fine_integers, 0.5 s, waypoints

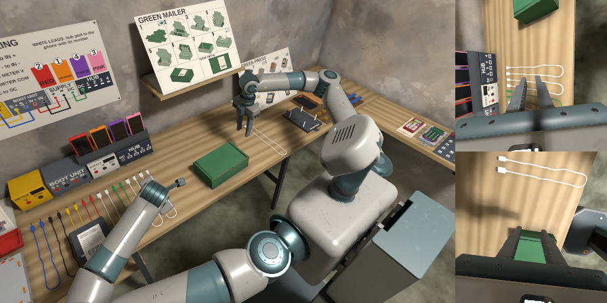R 610 -165 145, 3 0 -100, -100 -5 -3, 48. L 527 321 141, 56 -22 -80, -83 -11 -55, 22. Base. Camera -64 485 951, 54 -45 -71, -62 -78 2
61002,-16542,14477,-22587,21472,-377,4751,52675,32137,14088,-19960,19191,-8632,2176,0,0,0

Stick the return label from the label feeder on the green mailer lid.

60995,-16523,14457,-22587,21473,-383,4751,48912,45328,13270,-17808,17376,-9185,2941,-3,-5,1
